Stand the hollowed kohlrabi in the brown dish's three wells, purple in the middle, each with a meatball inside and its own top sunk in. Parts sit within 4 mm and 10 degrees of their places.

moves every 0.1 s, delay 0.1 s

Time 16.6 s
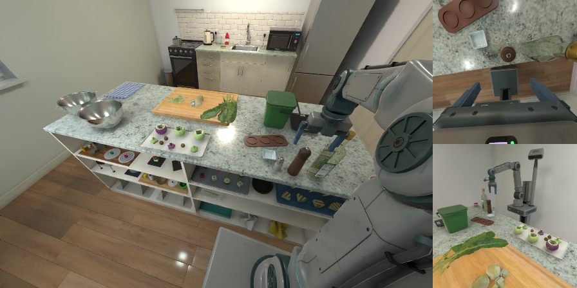C545 R592599345500600501594501466110e554523268 E519545

hold
B496500505
B486500519
B472499538
R498499498 B459498556
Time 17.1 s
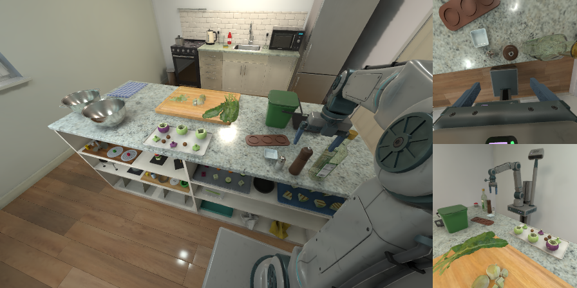C545 R592599345499600500594501466110e554523267 E519545

B450497567
R499499500 B447497570
B448497568
R500500500 B455497559
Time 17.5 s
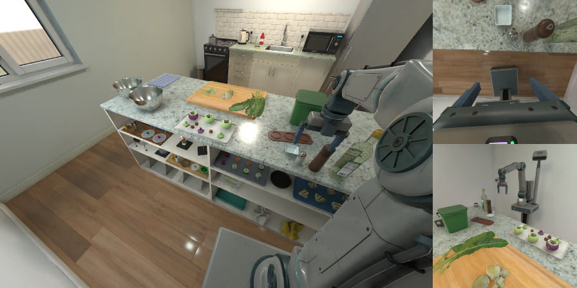C545 R592599345500600501594500466110e554523268 E519545

B465498546
B479499527
R502501501 B493500510
R503501501 B507500508
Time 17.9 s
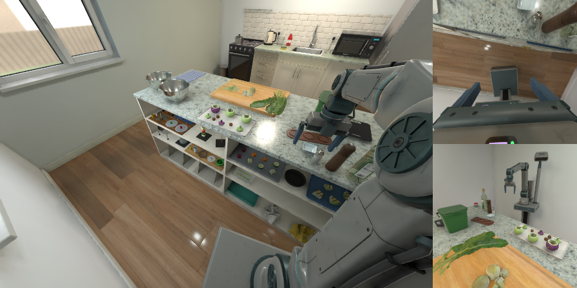C545 R592599345500600501594500466110e554523268 E519545

B518500519
R500500502 B527500536
B536501551
B544502562
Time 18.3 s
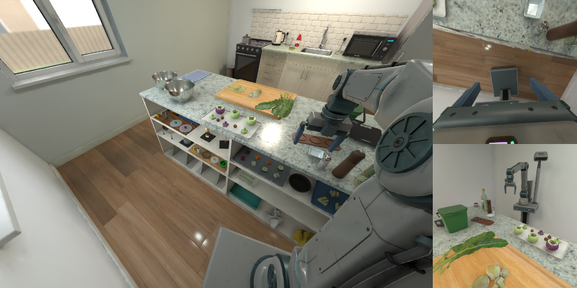C545 R592599345500600501594501466110e554523268 E519545

R499501501 B551503570
B557504576
B561504581
B563505584
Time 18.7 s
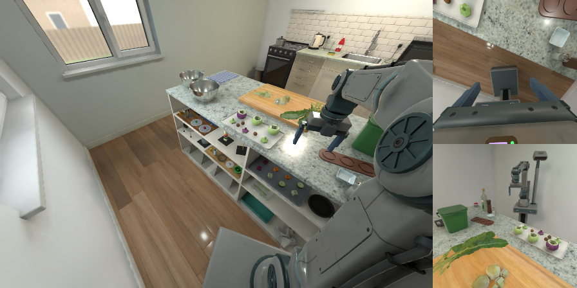C545 R591599345500600501594501466110e554523268 E519545

R500500501 B563505584
B562505583
B559505577
B555504572
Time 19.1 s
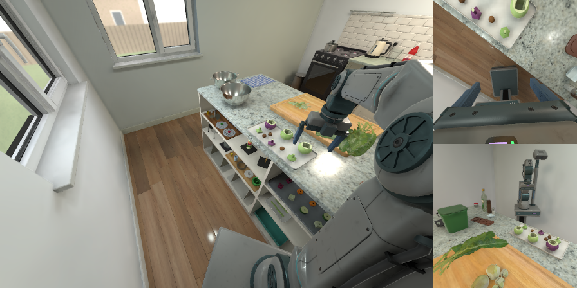C545 R591599345500600501594501466110e554523268 E519545

B549504563
B542503553
B533502542
B523502528
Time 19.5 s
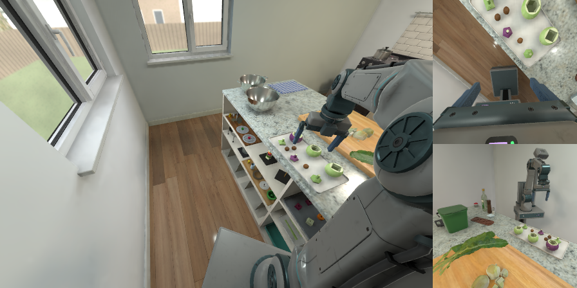C545 R591599345500600500594500466110e554523268 E519545

R501499498 B513501515
hold
hold
hold
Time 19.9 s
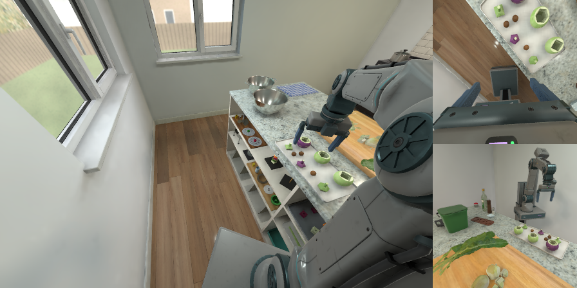C545 R592599345500600501594500466110e554523268 E519545

R500500500
hold
hold
B500500500 E499500
E486499
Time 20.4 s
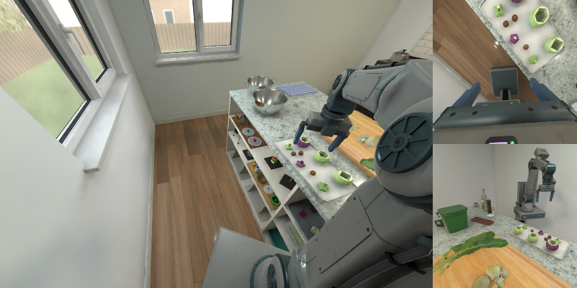C545 R592599345500600501594501466110e554523268 E519545

E460498
E426496
E392495
E366494
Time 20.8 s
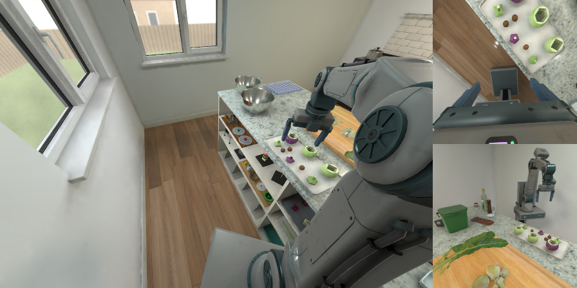C545 R571599359500600501599501483110e547523276 E509544

E351493
E350493
E362493
E387495
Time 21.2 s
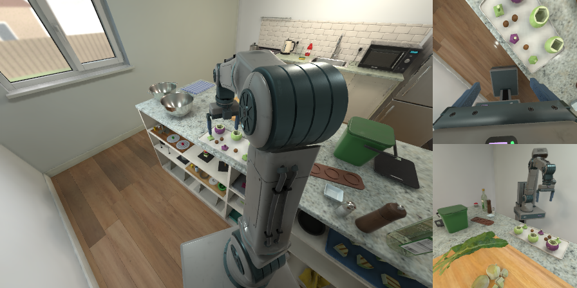C543 R487600376499600500591501541110e513523294 E475543

E422496
hold
hold
hold
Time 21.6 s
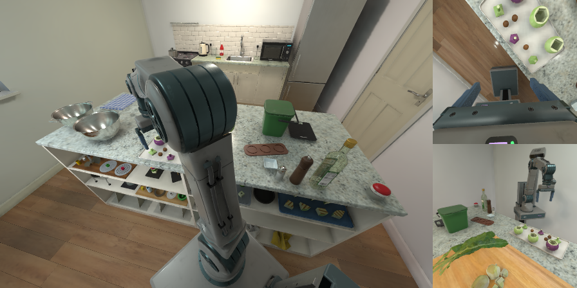C542 R440600363499600500573501569110e492524294 E456542

hold
hold
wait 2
R496503506500500500480
R492508515501501501500
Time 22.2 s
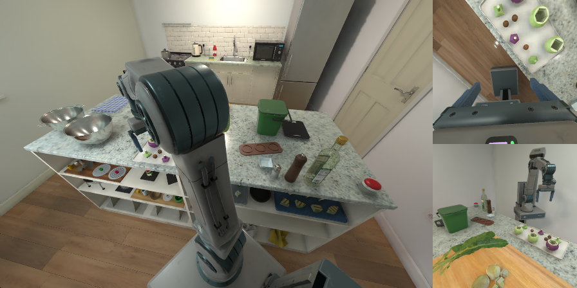C542 R439600362499600500572501569108e490524294 E455542

R484515528502502501500
R478520539502503502500
R473524546503503502500
R472526549503503503500
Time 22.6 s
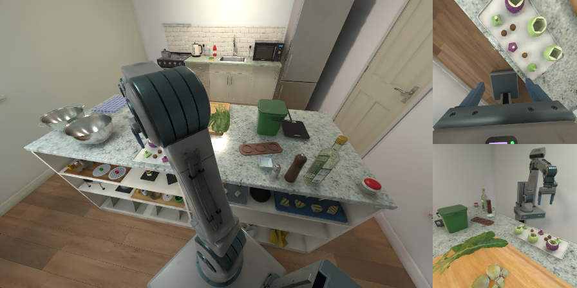C542 R432606375497600502574500567090e479528305 E455542

R472525549503503503500
R473525549503504503500
R472525549504504502500
R472525549504503503500
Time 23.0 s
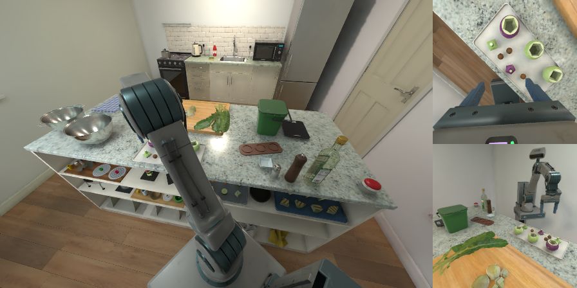C542 R420617394494600506577500563090e467539320 E455542

R471525549504503503500
R472526549503503503500
R473526546503503502500
R476526542503503502500
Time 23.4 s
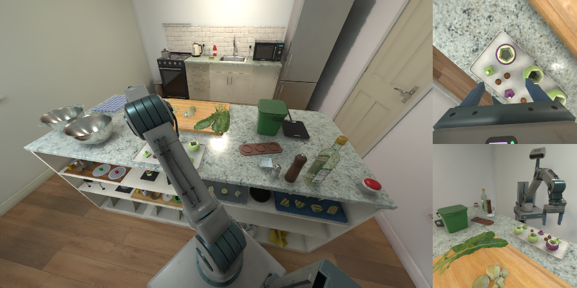C542 R409627414492599511580500560090e457556336 E455542

R482522530503503502500
R490518517
R496509506502501501500
R499503502
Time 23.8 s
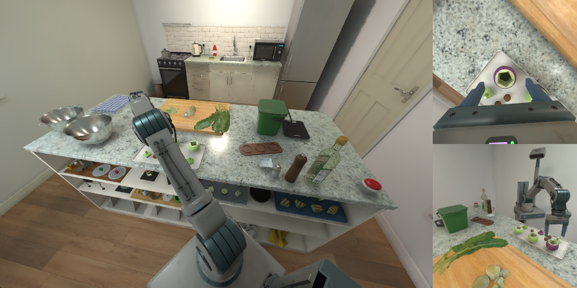C542 R403635425491599513582500557090e453566342 E455542

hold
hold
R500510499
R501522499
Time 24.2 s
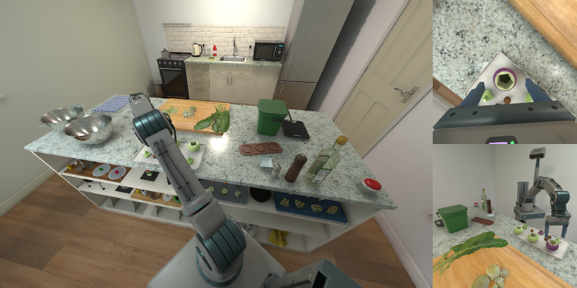C542 R403637425490598515582500557090e453566342 E455542

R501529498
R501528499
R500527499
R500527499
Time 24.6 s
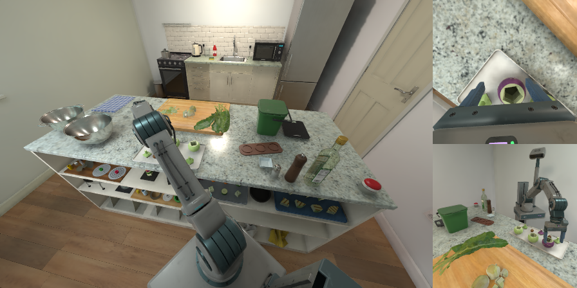C542 R403648424490598515582500557090e452568343 E455542

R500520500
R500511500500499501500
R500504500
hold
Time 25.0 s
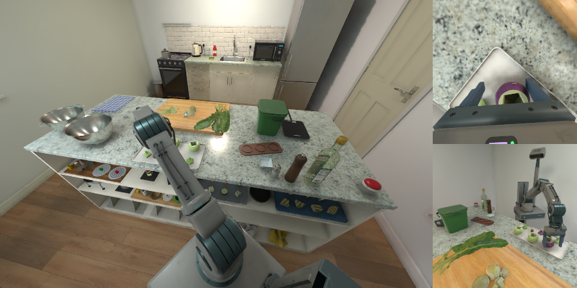C542 R403654424490598514582500558090e452570344 E455542

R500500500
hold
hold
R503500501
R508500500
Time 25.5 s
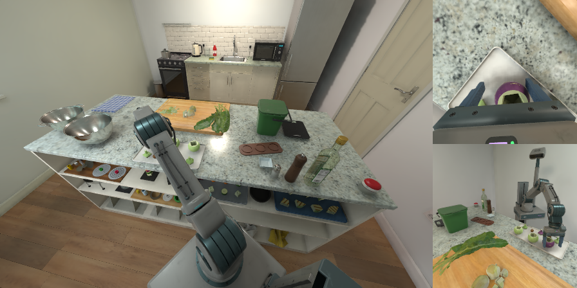C542 R404654424490598514582500558090e452569344 E455542

R513500496500501500500
R516499490
R513499489
R509499491
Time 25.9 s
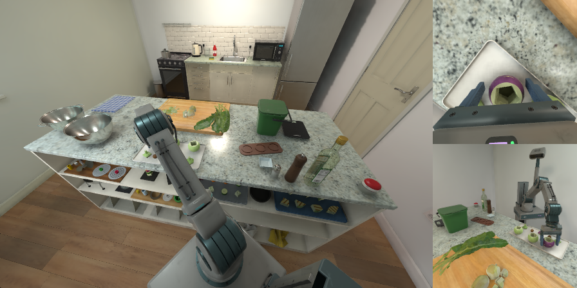C542 R409654422490598515582500557090e455564342 E455542

R504501495499500499500
hold
hold
hold
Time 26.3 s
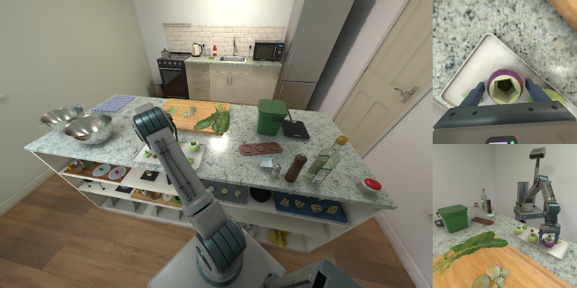C542 R410654420490599514582500557090e455563341 E455542

hold
R500499500500500500492
hold
R500500500500500500492
R500500500500500500492
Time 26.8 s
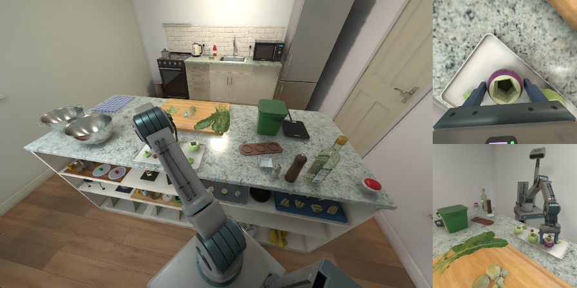C542 R410654420490599514582500557077e455563341 E455542

R500500500500500500492
R500500500500500500492
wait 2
R500496500500500500492
R500490500
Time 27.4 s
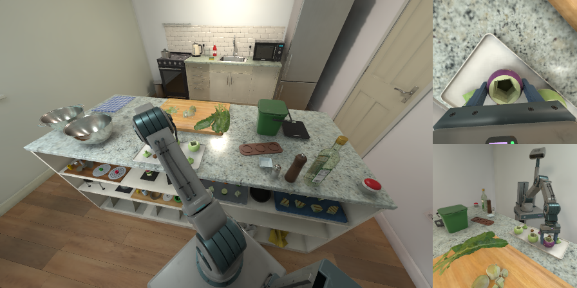C542 R410654420491599514582500557072e455563341 E455542

R503478501
R508466500501501500500
R521460500500502500500
R538464498500503500500
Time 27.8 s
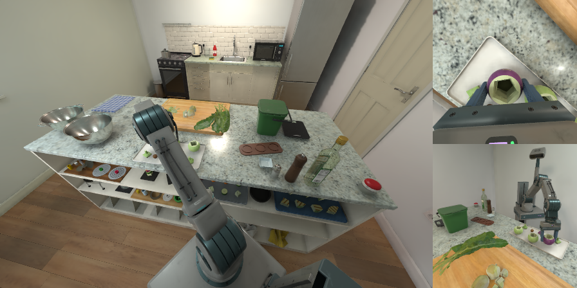C542 R412644420491598515582500557072e458557338 E455542

R552475499500504500500
R559484499500503500500e526474489
R560492499499503500500
R561496499499503500500
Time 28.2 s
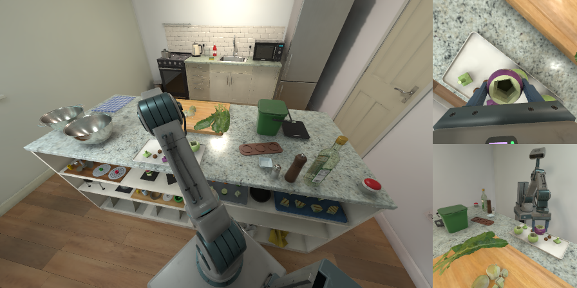C542 R433635420491598515585500553072e469547334 E455542

R562499499500503500500
R561499498500503500500
R560500498500503500500
R561500499500503500500
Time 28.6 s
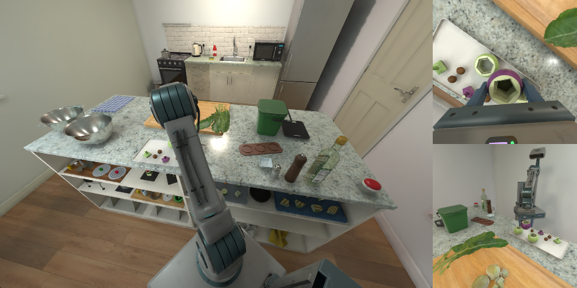C542 R457635419491599515587500549072e480541332 E455542

R562500499500503500500
R561500498500503500500
R560501498500503499500
R561500499500504499500
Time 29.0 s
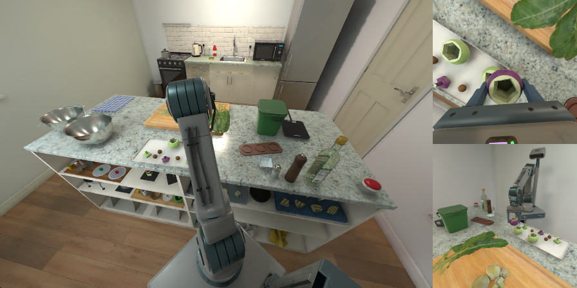C542 R482635418492598515589500546072e490538331 E455542

R562500499
R562500498500503500500
R561501498500503500500
R560501498500504500500
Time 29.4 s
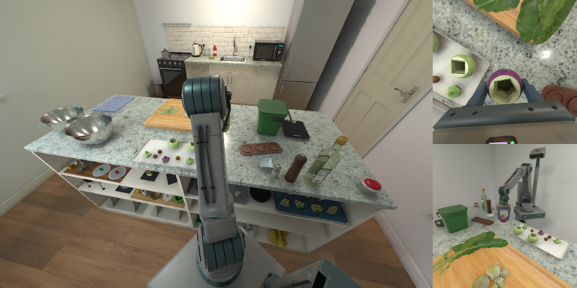C542 R507636417493598516591500541072e499537332 E455542

R561500499500503500500
R561500499500503500500
R561500498500503500500
R561501498500503500500
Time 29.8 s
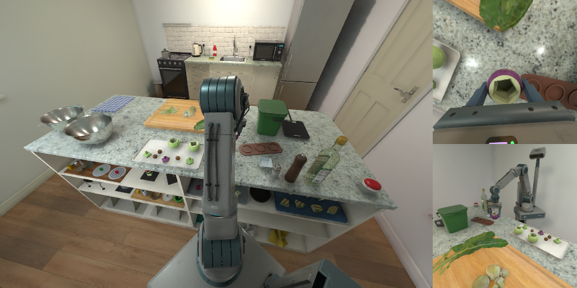C542 R532636417493599516593500537072e509539335 E455542

R561500498500503499500
R561500498500503500500
R558501498500503500500
R554504499500503500500
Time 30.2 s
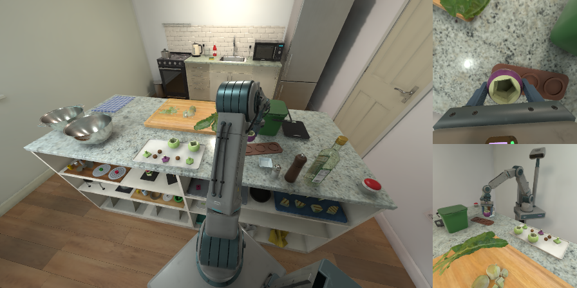C542 R556636416494599516594500534072e520543339 E455542

R541507499500503499500
R524509499
R510508500
R503504500
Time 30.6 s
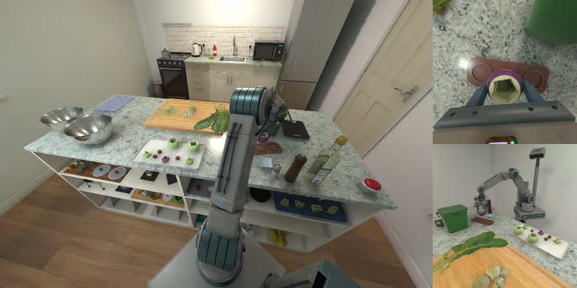C542 R571639415495599516595500531072e526547341 E455542

R501501500
hold
hold
R500510502
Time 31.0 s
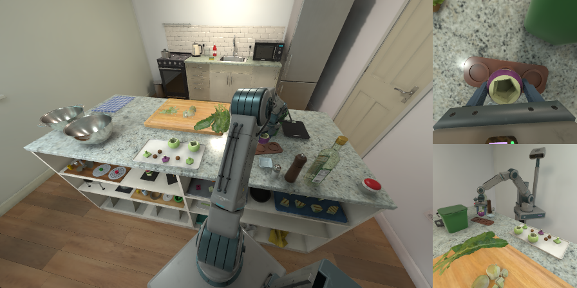C542 R572640415495599516595499531072e526548342 E455542

R500521504
R499528503500500501500e502512512
R500526502
R500519500
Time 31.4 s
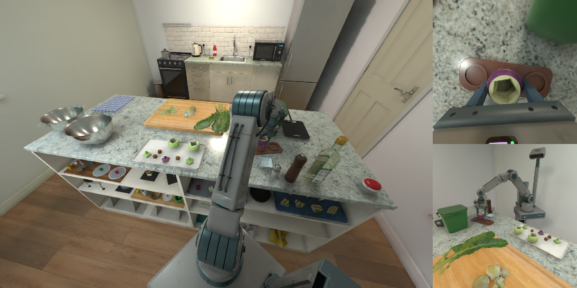C542 R571648416495599516595500531072e527552345 E455542

R500513500
R500508500
R499505500
hold
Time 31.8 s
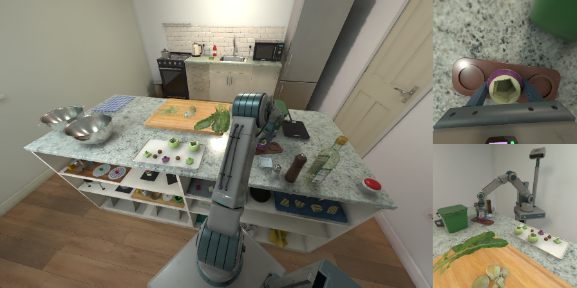C542 R572653417495599516595500531072e528553347 E455542

R500502500
hold
hold
R499503500500500500518
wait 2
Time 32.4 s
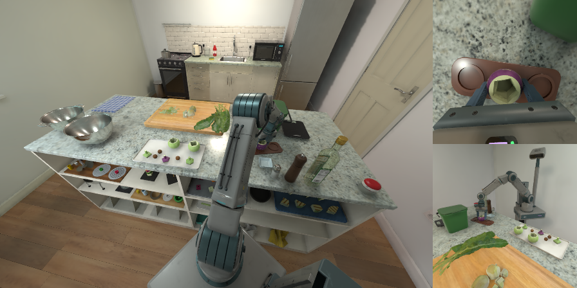C542 R571654417495598517595500530089e528553347 E455542

hold
R500494499
R501487500
R496474500
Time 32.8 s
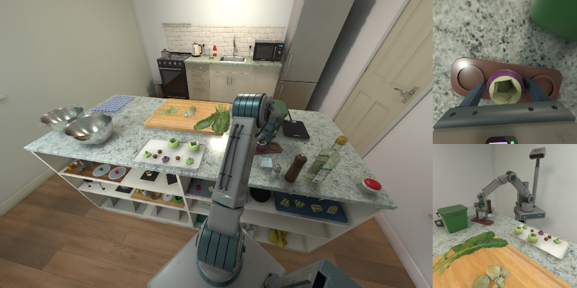C542 R571653417495599516595500531090e527552346 E455542

R486462499499500499500
R471460498498501499500
R455469498497501499500
R445482498497501499500
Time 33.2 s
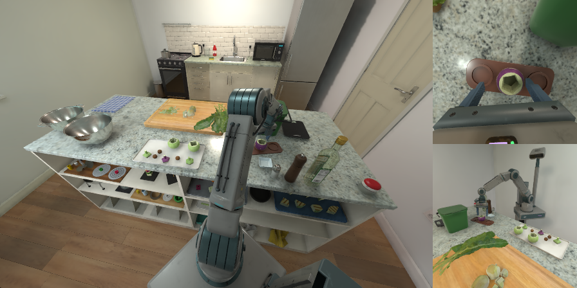C542 R564639416496599515595500530090e519545341 E455542

R440490499497500499500
R440496498497500499500
R440500498497501500500
R440502498497501500500
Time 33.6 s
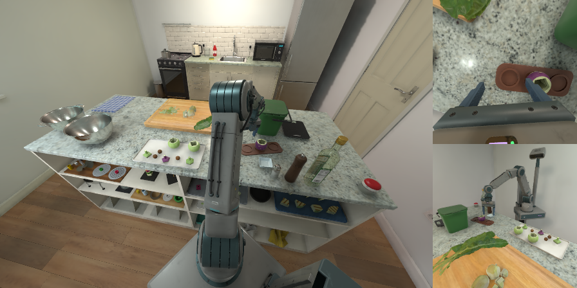C542 R540636416497599511596499529090e507540337 E455542

R439502498497501500500
R439502498497500499500
R439503497
R440503497498500499500
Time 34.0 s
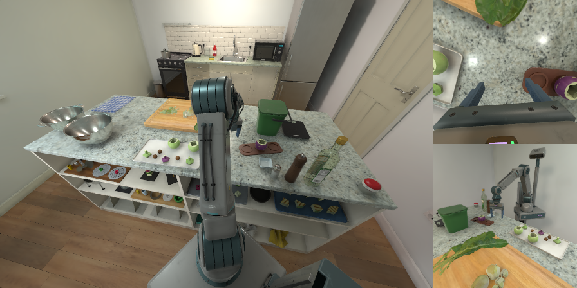C542 R515637415498600507596500529090e496539334 E455542

R440502498497501499500
R439503498
R439503498497501500500
R440503497
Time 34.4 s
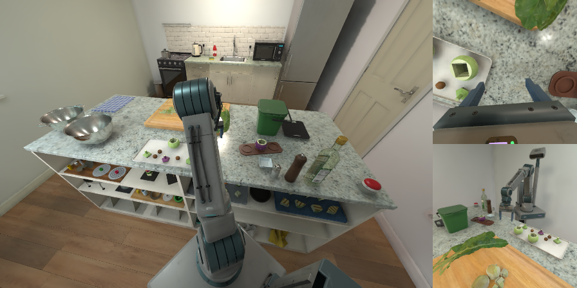C542 R491638414499600504596500528090e486540334 E455542

R442505498497500499500
R452508498
R468511499
R486510499499501501500
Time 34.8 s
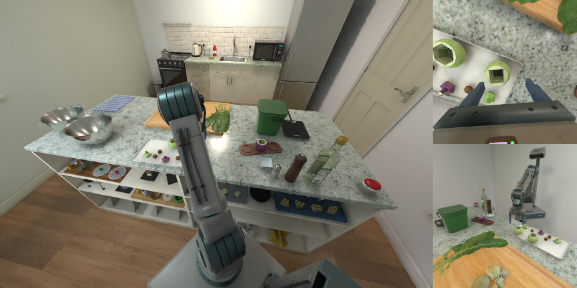C542 R470640413500600500596500527090e478544335 E455542

R496505500
R499501501500500500500
hold
R500500500
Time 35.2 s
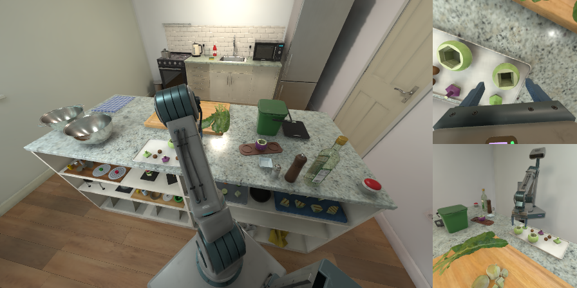C542 R467642413500600500596500527090e477545336 E455542

R501502500
R501511501
R502521502
R502527503
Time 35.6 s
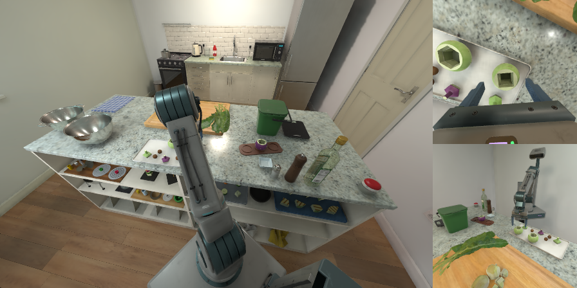C542 R467645414500600500596500527090e476546338 E455542

R501526502
R500519500
R500511500
R500505500
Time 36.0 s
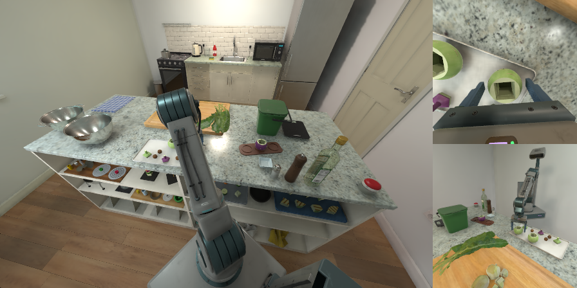C542 R468654414500600500596500527090e476549341 E455542

hold
R500500500
hold
hold
hold
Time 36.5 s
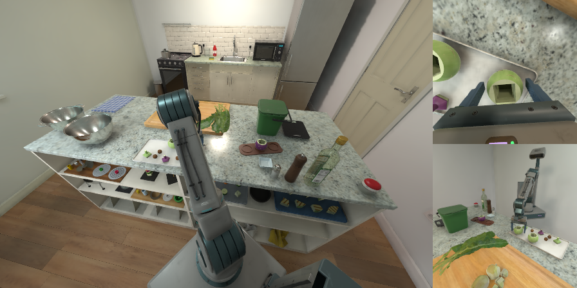C542 R468655414500600500596500527090e476549341 E455542

R500500500500500500492
hold
R500500500500500500492
hold
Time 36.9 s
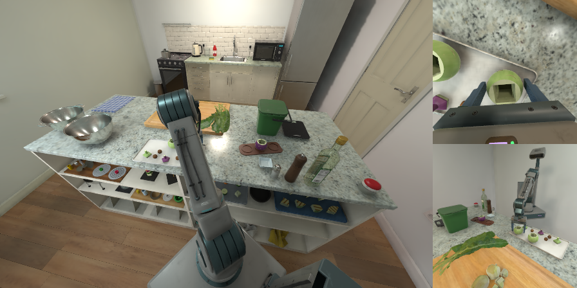C542 R468655414500600500596500527074e476549341 E455542

R500499500500500500492
hold
R500498500
R500492500500501500500
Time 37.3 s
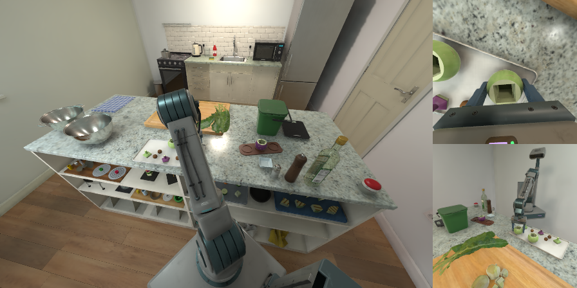C542 R468655414500600500596500527073e476549341 E455542

R502484500500503500492
R515475500500508500500
R531471500500513500500
R547476500500517500500e515488492
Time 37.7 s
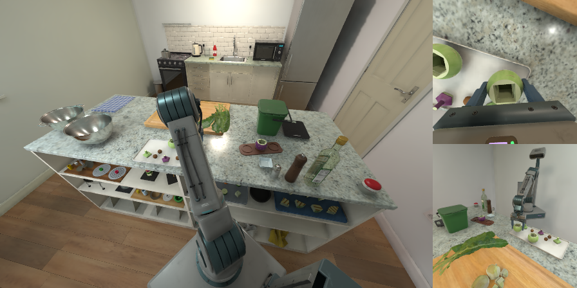C542 R474646414500600500599500517073e479546338 E455542

R556485500500519500500e516492496
R560492501500519500500
R561495501500519500500
R561496500500519500500
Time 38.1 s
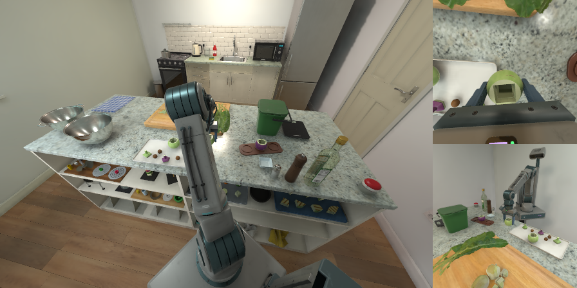C542 R497642415500600500600500490073e486543337 E455542

R561496500500519500500
R561496501500519500500
R561496501500519500500
R561496501500519499500
